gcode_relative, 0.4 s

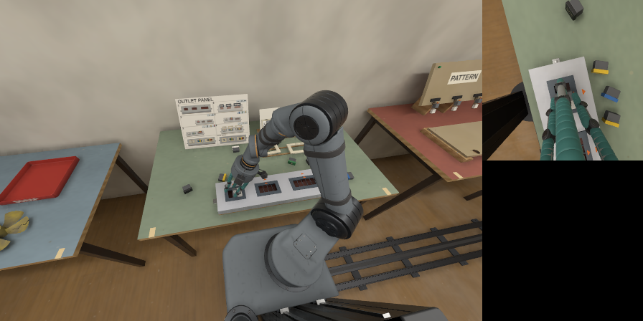R 380 134 88, 0 34 -94, 87 47 17, 41. Base. Camera 14 155 761, 62 -11 -78, -17 -99 0

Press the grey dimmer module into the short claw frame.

G91 G1 X0.0 Y0.0 Z0.0 A0.0 B0.0 C0.0 S26.1
